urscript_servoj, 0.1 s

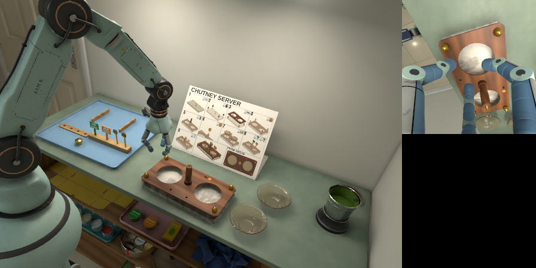R joints 24 21 115 3 39 21, 394 -178 161, 0 0 -100, 68 -74 0, 44, tips 0 -30 146, 26 15 147, -26 15 147. Torso joints 308. Base. Camera -315 -695 831, 74 36 -56, 48 -87 7
servoj([0.4195, 0.3631, 2.0132, 0.0598, 0.6767, 0.3646])
rq_move(176)
set_thumb([0.000, -0.030, 0.146])
set_index([0.026, 0.015, 0.147])
set_middle([-0.026, 0.015, 0.147])
set_torso([0.308])
set_base([0.000, 0.000, 0.0000])

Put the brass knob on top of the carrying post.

servoj([0.3069, 0.3282, 2.0821, 0.0556, 0.6460, 0.1647])
rq_move(175)
set_thumb([0.000, -0.031, 0.146])
